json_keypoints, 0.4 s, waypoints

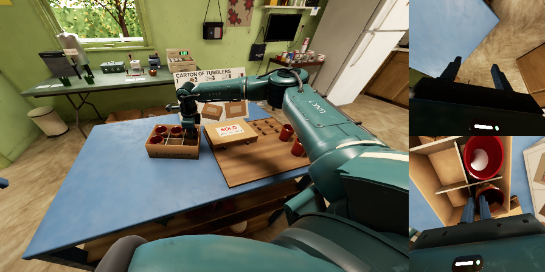R 561 -202 72, 8 -4 -100, 87 -49 8, 13. L 445 328 198, 27 0 -96, -24 97 -7, 68. Base. Head -27 40. Camera 105 -38 473, 68 -35 -65, -45 -89 0
{"right": {"points": [552.1, -197.3, 191.7, 546.9, -194.0, 70.7, 575.3, -209.9, 73.5]}, "left": {"points": [412.8, 328.0, 313.2, 434.1, 370.3, 194.4, 455.7, 284.9, 200.7]}, "base": [0.0, 0.0, 0.000], "head": [-0.470, 0.702]}

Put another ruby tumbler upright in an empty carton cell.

{"right": {"points": [551.1, -201.0, 227.2, 544.6, -198.2, 106.3, 573.0, -214.4, 108.9]}, "left": {"points": [412.5, 327.7, 313.7, 433.8, 370.0, 194.9, 455.4, 284.5, 201.2]}, "base": [0.0, 0.2, -0.001], "head": [-0.463, 0.703]}
